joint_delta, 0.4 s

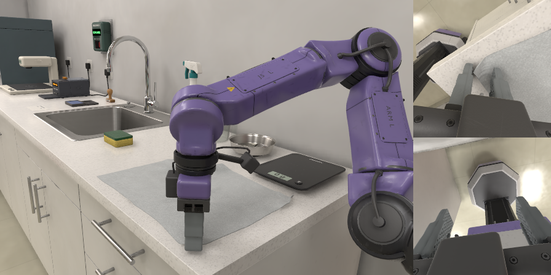R joints 132 7 95 82 84 130 -145, 353 63 1061, 0 0 -100, 0 -100 0, 94. L joints 151 21 -142 125 59 -84 -2, -131 473 927, 0 0 -100, 68 73 0, 28. Torso joints 563. Camera -431 117 1238, 64 71 -28, 75 -66 3

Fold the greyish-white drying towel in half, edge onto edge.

R500501500500500500500500 L501490486485493474509500
